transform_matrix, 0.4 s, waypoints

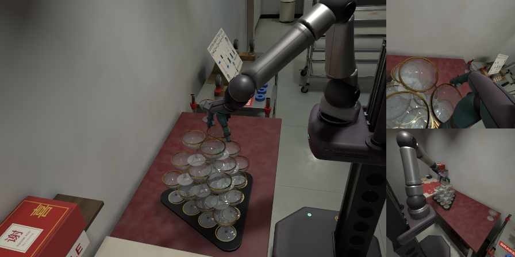R 463 222 327, 1 0 -100, 70 -71 0, 96, tips 15 -12 123, 24 103 125, 6 104 125, -10 41 62, -21 40 55. Base. Camera 242 1113 960, 28 -78 -56, -96 -27 -9
matrix: 0.714 0.700 0.007 0.463 0.700 -0.714 0.003 0.222 0.007 0.003 -1.000 0.327; gripper: 0.096; thumb: 0.015 -0.012 0.123; index: 0.024 0.103 0.125; middle: 0.006 0.104 0.125; ring: -0.010 0.041 0.062; little: -0.021 0.040 0.055
base: 0.000 0.000 0.000

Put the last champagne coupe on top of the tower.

matrix: 0.726 0.688 0.008 0.465 0.688 -0.726 0.007 0.215 0.010 0.001 -1.000 0.362; middle: 0.006 0.105 0.125; ring: -0.010 0.041 0.066; little: -0.021 0.040 0.058
